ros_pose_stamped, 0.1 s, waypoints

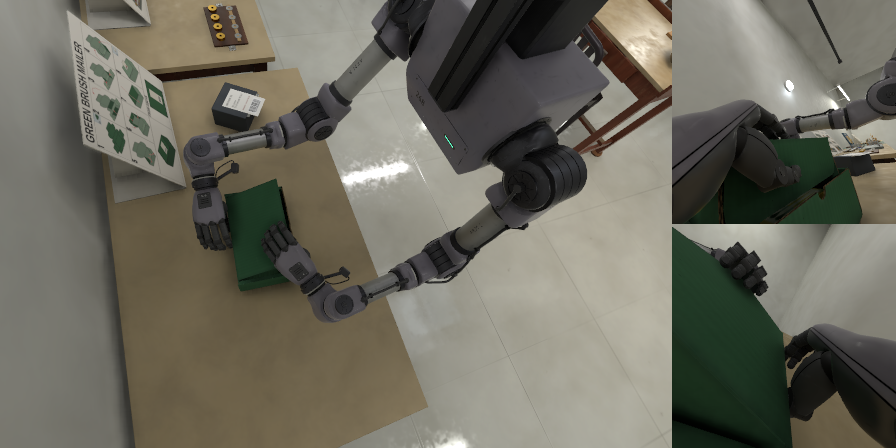R 565 -54 830, -4 51 -86, 26 83 49, 54, tips 15 12 124, 24 81 125, 5 81 125, -14 81 122, -35 81 109. L 432 18 909, 2 -93 -38, -40 34 -85, 36, tips 18 -22 124, 23 -73 125, 5 -73 125, -13 -75 122, -34 -76 110. Base. Camera 571 309 1718, -31 -29 -91, -89 43 17
right_pose: {position: {x: 0.5649, y: -0.0537, z: 0.8299}, orientation: {x: -0.122, y: -0.956, z: -0.261, w: 0.055}}
right_gripper: {position: 0.0536}
right_thumb: {thumb_x: 0.0145, thumb_y: 0.0125, thumb_z: 0.1243}
right_index: {index_x: 0.0236, index_y: 0.0807, index_z: 0.1249}
right_middle: {middle_x: 0.0050, middle_y: 0.0815, middle_z: 0.1255}
right_ring: {ring_x: -0.0139, ring_y: 0.0814, ring_z: 0.1218}
right_little: {little_x: -0.0353, little_y: 0.0814, little_z: 0.1095}
left_pose: {position: {x: 0.4316, y: 0.0185, z: 0.9095}, orientation: {x: 0.177, y: -0.810, z: 0.548, w: 0.108}}
left_gripper: {position: 0.0357}
left_thumb: {thumb_x: 0.0177, thumb_y: -0.0224, thumb_z: 0.1241}
left_index: {index_x: 0.0228, index_y: -0.0727, index_z: 0.1252}
left_middle: {middle_x: 0.0050, middle_y: -0.0734, middle_z: 0.1254}
left_ring: {ring_x: -0.0133, ring_y: -0.0752, ring_z: 0.1220}
left_little: {little_x: -0.0341, little_y: -0.0759, little_z: 0.1097}
base: {forward: 0.0000, left: 0.0000, turn_left: 0.000}

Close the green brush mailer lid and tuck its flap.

right_pose: {position: {x: 0.5645, y: -0.0531, z: 0.8304}, orientation: {x: -0.121, y: -0.956, z: -0.261, w: 0.055}}
right_gripper: {position: 0.0541}
right_thumb: {thumb_x: 0.0147, thumb_y: 0.0125, thumb_z: 0.1242}
right_index: {index_x: 0.0235, index_y: 0.0816, index_z: 0.1249}
right_middle: {middle_x: 0.0050, middle_y: 0.0817, middle_z: 0.1254}
right_ring: {ring_x: -0.0143, ring_y: 0.0815, ring_z: 0.1218}
right_little: {little_x: -0.0349, little_y: 0.0816, little_z: 0.1094}
left_pose: {position: {x: 0.4295, y: 0.0180, z: 0.9045}, orientation: {x: 0.165, y: -0.808, z: 0.558, w: 0.093}}
left_gripper: {position: 0.0436}
left_thumb: {thumb_x: 0.0136, thumb_y: -0.0164, thumb_z: 0.1245}
left_index: {index_x: 0.0227, index_y: -0.0750, index_z: 0.1255}
left_middle: {middle_x: 0.0050, middle_y: -0.0747, middle_z: 0.1258}
left_ring: {ring_x: -0.0134, ring_y: -0.0750, ring_z: 0.1220}
left_little: {little_x: -0.0345, little_y: -0.0757, little_z: 0.1097}
base: {forward: 0.0008, left: 0.0003, turn_left: 0.000}
